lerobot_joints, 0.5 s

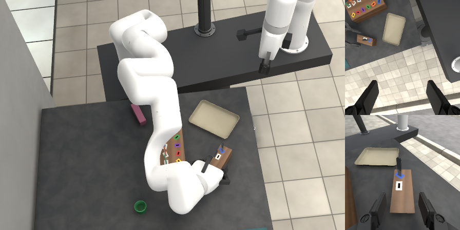R joints 16 61 -24 54 55 114 -143, 587 -133 57, -61 54 -58, 66 75 0, 64. L joints 37 -20 -2 117 4 77 -83, 379 90 299, 4 -13 -99, -89 45 -9, 89. Camera 1338 -318 1619, -53 5 -85, 21 98 -7
{"right_j1.pos": 15.7, "right_j2.pos": 61.4, "right_j3.pos": -24.5, "right_j4.pos": 53.6, "right_j5.pos": 54.5, "right_j6.pos": 114.2, "right_j7.pos": -143.1, "right_grip.pos": 72, "left_j1.pos": 36.5, "left_j2.pos": -20.0, "left_j3.pos": -1.8, "left_j4.pos": 117.0, "left_j5.pos": 4.1, "left_j6.pos": 77.1, "left_j7.pos": -83.0, "left_grip.pos": 100}

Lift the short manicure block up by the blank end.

{"right_j1.pos": 15.9, "right_j2.pos": 62.1, "right_j3.pos": -24.2, "right_j4.pos": 55.4, "right_j5.pos": 54.4, "right_j6.pos": 111.8, "right_j7.pos": -144.3, "right_grip.pos": 72, "left_j1.pos": 36.5, "left_j2.pos": -20.0, "left_j3.pos": -1.8, "left_j4.pos": 117.0, "left_j5.pos": 4.1, "left_j6.pos": 77.1, "left_j7.pos": -83.1, "left_grip.pos": 100}
